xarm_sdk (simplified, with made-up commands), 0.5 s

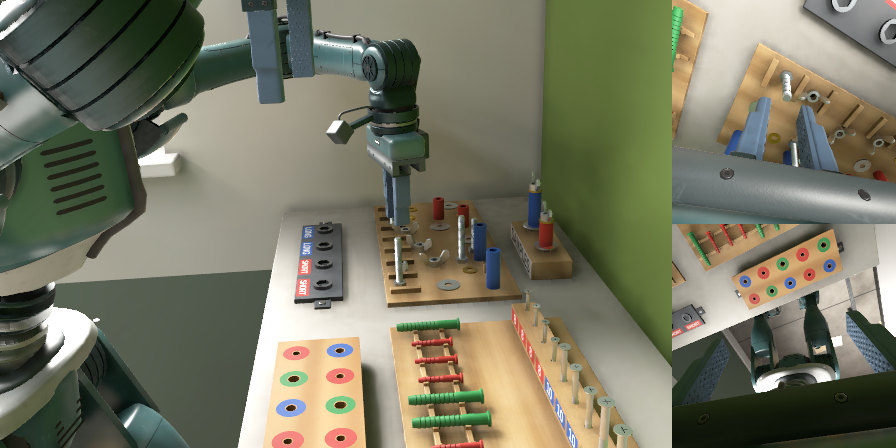R 349 -50 1229, 0 0 -100, 0 -100 0, 110. L 403 284 974, 0 0 -100, -43 91 0, 26. Base. Camera 512 -681 1333, -19 92 -36, 98 18 -7
right.set_servo_cartesian([349.1, -50.0, 1228.8, -180.0, 0.0, -0.1])
right.set_gripper_position(850)
left.set_servo_cartesian([402.9, 284.3, 974.0, 179.8, 0.1, -154.8])
left.set_gripper_position(200)
base.move(0.0, 0.0, 0.0)

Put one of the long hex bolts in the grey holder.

right.set_servo_cartesian([349.0, -49.9, 1229.0, -180.0, 0.0, 0.0])
left.set_servo_cartesian([401.7, 287.0, 944.8, 179.9, 0.2, -154.8])
base.move(-0.2, -0.1, 0.0)
